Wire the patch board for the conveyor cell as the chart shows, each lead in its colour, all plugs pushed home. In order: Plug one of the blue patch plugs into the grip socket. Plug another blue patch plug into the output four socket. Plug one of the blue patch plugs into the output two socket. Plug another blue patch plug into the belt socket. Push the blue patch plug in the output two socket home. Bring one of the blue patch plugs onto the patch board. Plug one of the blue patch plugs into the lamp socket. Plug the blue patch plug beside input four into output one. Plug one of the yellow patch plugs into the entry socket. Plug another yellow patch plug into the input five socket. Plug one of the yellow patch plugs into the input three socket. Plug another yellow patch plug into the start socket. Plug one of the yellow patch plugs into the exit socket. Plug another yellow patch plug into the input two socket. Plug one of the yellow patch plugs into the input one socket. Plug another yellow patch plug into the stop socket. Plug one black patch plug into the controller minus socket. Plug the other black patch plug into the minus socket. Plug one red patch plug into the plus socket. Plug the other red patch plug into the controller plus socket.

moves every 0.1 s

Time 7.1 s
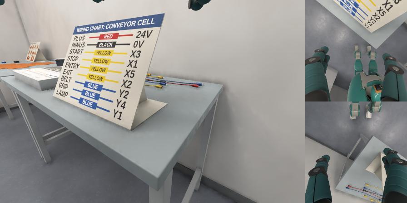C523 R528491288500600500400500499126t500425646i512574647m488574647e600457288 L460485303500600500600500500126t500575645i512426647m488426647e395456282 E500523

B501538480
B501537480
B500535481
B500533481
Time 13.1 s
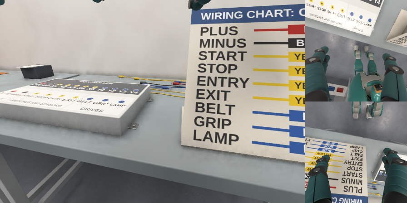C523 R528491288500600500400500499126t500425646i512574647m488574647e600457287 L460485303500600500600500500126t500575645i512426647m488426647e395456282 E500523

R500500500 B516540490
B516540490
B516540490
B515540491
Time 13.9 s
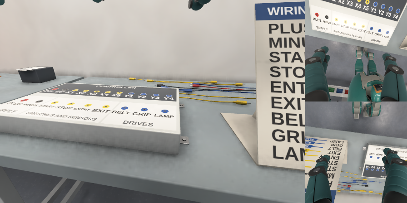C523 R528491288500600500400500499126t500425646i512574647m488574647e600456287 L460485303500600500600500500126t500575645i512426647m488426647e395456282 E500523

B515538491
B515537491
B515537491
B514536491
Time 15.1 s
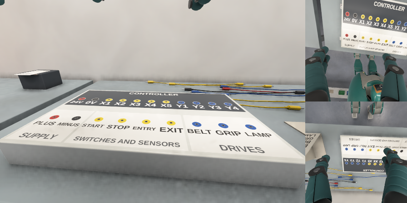C523 R528491288500600500400500499126t500425646i512574647m488574647e600457287 L460485303500600500600500500126t500575645i512426647m488426647e395456282 E500523

B511529493
B511527493
B511526493
B510526494
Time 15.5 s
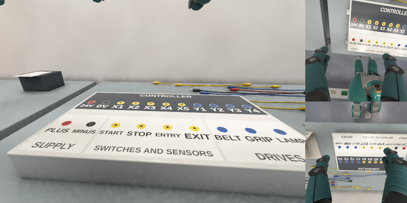C523 R528491288500600500400500499126t500425646i512574647m488574647e600456287 L460485303500600500600500500126t500575645i512426647m488426647e394456282 E500523

B509525494
B509523494
B509522495
B508521495
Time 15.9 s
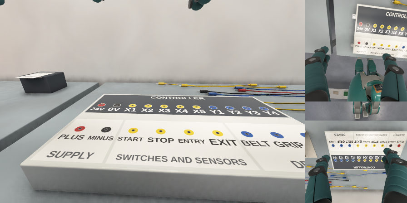C523 R528491288500600500400500499126t500425646i512574647m488574647e600456287 L460485303500600500600500500126t500575645i512426647m488426647e394456282 E500523

B507520495
B507518496
B507517496
B506516496
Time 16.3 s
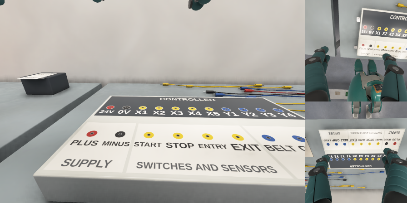C523 R528491288500600500400500499126t500425646i512574647m488574647e599456287 L460485303500600500600500500126t500575645i512426647m488426647e394456282 E500523

B505514496
B505513497
B505512497
B504510498
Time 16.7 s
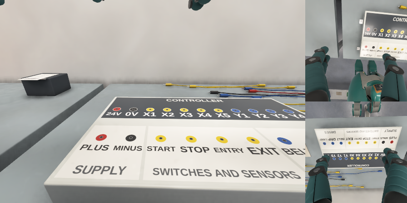C523 R528491288500600500400500499126t500425646i512574647m488574647e599456287 L460485303500600500600500500126t500575645i512426647m488426647e394456282 E500523

B503508498
B503507498
B502506498
B502505499
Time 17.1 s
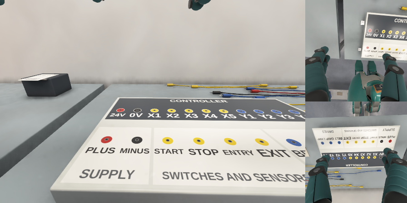C523 R528491288500600500400500499126t500425646i512574647m488574647e599456287 L460485303500600500600500500126t500575645i512426647m488426647e394456283 E500523

B501503500
hold
hold
hold
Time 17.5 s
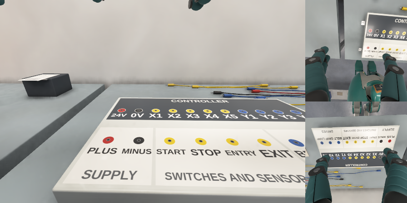C523 R528491288500600500400500499126t500425646i512574647m488574647e598456287 L460485303500600500600500500126t500575645i512426647m488426647e393456283 E500523

hold
hold
R502503511494507499500t500508500i500492500m500492500e501494498 L513504497495497493500t500492500i500508500m500509500e498498498
R504507523487515498500t500512500i500488500m500488500e501489497 L527508495490493484500t500488500i500512500m500512500e497503498
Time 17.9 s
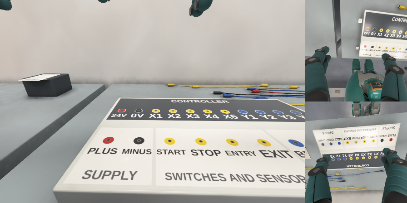C523 R529492291501600493400502507123t500429646i512569647m488569647e599456287 L464486302508600496600492503123t500571646i512431647m488431647e393456283 E500523

R507510532484520497500t500511500i500489500m500489500e499487498 L535509495486490479500t500489500i500511500m500511500e498514501
R510513537483524496500t500509499i500490499m500490499e497494501 L539509495483488476500t500491499i500511499m500511499
R513513539485527497500t500507500i500489500m500489500e496502503 L540505496482485475500t500493500i500511500m500511500
R515511538489527497500t500506500i500489500m500489500e497506503 L538499499481484475500t500494500i500511500m500511500
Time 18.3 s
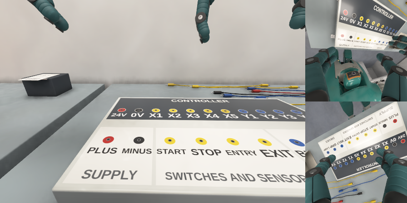C523 R534497307499595469410512542097t500441646i512555647m488555647e598453287 L482488300545586477588462529097t500559646i512445647m488445647e392464283 E500523

R517509536494528496500t500506500i500488500m500488500e498504502 L534495502481484477500t500494500i500512500m500512500
R518507535498529495500t500507499i500489497m500489497 L531493506480483478500t500493500i500512497m500512497
R520503536500529495500t500507500i500489493m500489493 L527490510480482478500t500493500i500512493m500512493
R523503536501528496500t500508500i500488487m500488487 L523489515480482479500t500492500i500513486m500513486
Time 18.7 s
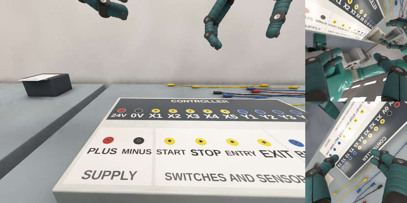C523 R542499323491594467438520575074t500449646i512540642m488540642e597455288 L496484303577558471561450562074t500551646i512460642m488461642e392476283 E500523

R526503536502526497500t500508498i500488487m500488487 L519488520479482480500t500491498i500512487m500511487
R528505535503524498500t500509494i500489490m500489490 L516488524478481481500t500491494i500510491m500510491
R528509535504519500500t500509491i500489496m500489496 L511489529478480482500t500491491i500510496m500510496
R528512535505515501500t500511487i500490498m500490498 L506491532478479482500t500490488i500509499m500509499
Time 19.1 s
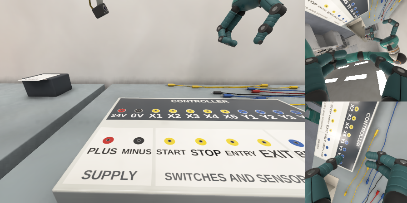C523 R554503339482595476466517593049t500461639i512526631m488526631e598456287 L503478315595525483525464590049t500539639i512474631m488474631e391487280 E500523

R530513534506512502500t500511489i500495500m500495500 L500493536478479483500t500489489i500506500m500506500
R533513533507511502500t500509493i500495500m500495500e501503501 L496496538478480484500t500490493i500505500m500505500
R537512531507511501500t500507497 L497496539478481484500t500493497
R539509529508510500500t500506500 L499493539477481485500t500494499
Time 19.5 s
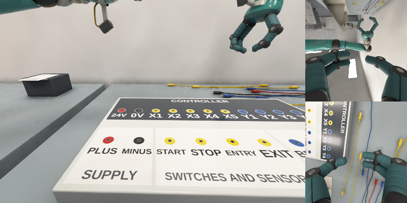C523 R570508354477597488483508598031t500472629i512521631m488521631e598458288 L502475333600499510490496599031t500528630i512480631m488480631e391496277 E500523

R537508525508509499500t500505500 L505488539476482485500t500495500
R531506520507507498500t500504500 L510485539476482485500t500496499m500501499
R518504511t500506498i500496498m500496498 L511488538476482486500t500494498i500504498m500504498
R505501503501501499500t500501500i500499500m500499500 L510491538476482488500t500499500i500501500m500501500
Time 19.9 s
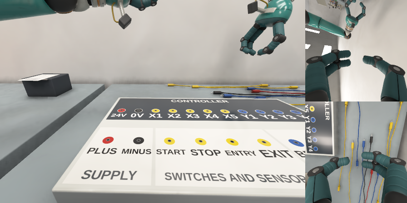C523 R580510361477597498491500600023t500478629i512518630m488518630e598460288 L506470351591487539468536588023t500522629i512482630m488482630e394493280 E500523

Rt500504498i500496498m500496498 L507498537475481489500t500496499i500504499m500504499
Rt500501501i500501501m500501501 L503504536475480490500t500499501i500499501m500498501
L499512534475480492500
Ri500502501m500502501 L495517533475479495500
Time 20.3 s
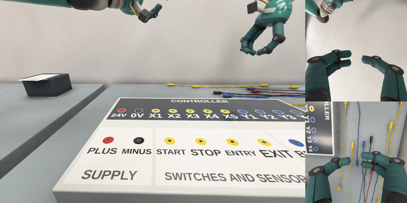C523 R580510361478597498491500600022t500479629i512518631m488518631e598460288 L506473368573495568454570555022t500521629i512482631m488481630e398476287 E500523

R500500500 L491522529476477496500
L487526524476476498500i500499500
L483530519477476499500
L479530514478475500500
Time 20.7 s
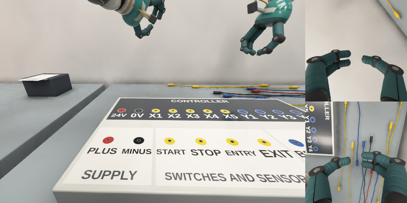C523 R580510361478597498491500600023t500479630i512519631m488519631e598460288 L498485378545520587446583509023t500521630i512481631m488480631e406462291 E500523

L474531508479474502500
L470529502480474504500
L467531497478475504500
L466532494477478503500
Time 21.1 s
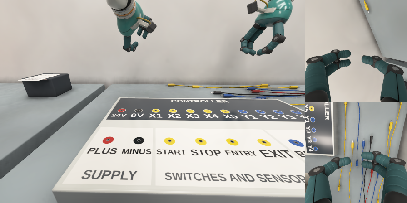C523 R580510361478597498491500600023t500479630i512519631m488519631e598460288 L483499379509549587448576462023t500521630i512481631m488480631e412457293 E500523

L467532491474482501500
L468531487472485498500e501495500
L472526482472486496500
L476521478471486494500
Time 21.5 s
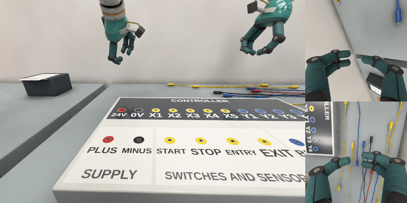C523 R580510361478597498491500600023t500479630i512519631m488519631e598460288 L469512371494580560464554424023t500521630i512481631m488480631e412455293 E500523

L482514474471487490500
L487508471471487487500
L493500470472487485500
L500491471473488483500
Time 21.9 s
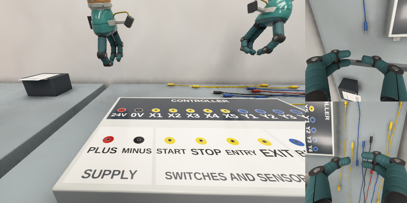C523 R580510361478597498491500600023t500479630i512519631m488519631e598460288 L465514357506598521489521403023t500521630i512481631m488480631e409457292 E500523

L504487475477490483500
L506486481482492485500
L504491490489495491500
L501497497
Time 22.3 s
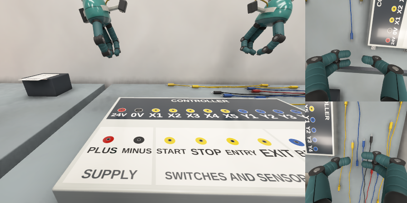C523 R580510361478597498491500600023t500479630i512519631m488519631e598460288 L467510350523597500501500400023t500521630i512481631m488480631e407459291 E500523

hold
hold
B503498499
B509492495
B516485491
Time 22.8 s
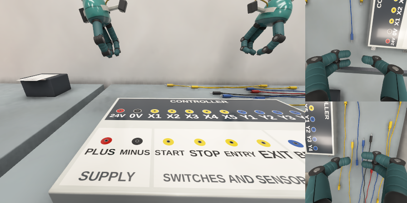C523 R580509361478598498491500600023t500479630i512519631m488519631e599460289 L467509350523597500501500400023t500521630i512481631m488480631e408459292 E500523

B518484490
B512490494
hold
hold
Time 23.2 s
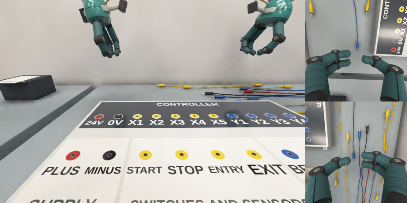C523 R580510361478597497491501600023t500479630i512519631m488519631e597460287 L467510350522597500501499400023t500521630i512481631m488480631e407458291 E500523

hold
hold
hold
hold
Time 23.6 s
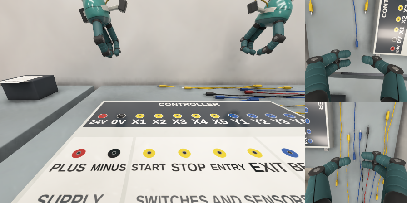C523 R580510361478597498491500600023t500479630i512519631m488519631e598460288 L467510350523597500501500400023t500521630i512481631m488480631e407459291 E500523

hold
R501514498501500494500 L506515499500499506500
R502531497501500487500 L514531500500498513500
R504543495501501482500 L520543500499497518500
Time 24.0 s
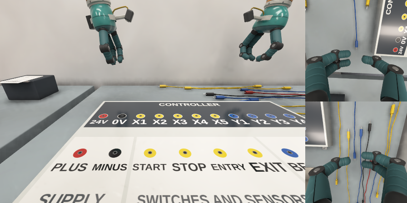C523 R581517360487599498491500600023t500479630i512519631m488519631e600462287 L470517350513599500503500400023t500521630i512481631m488480631e412460294 E500523

R503547495502500480500 L522547500499497520500
R502548495502500481500 L520549499499497520500
R502545495502500483500e494512504 L517546499499497517500e550518507
R502536497501500489500 L511537500500498511500
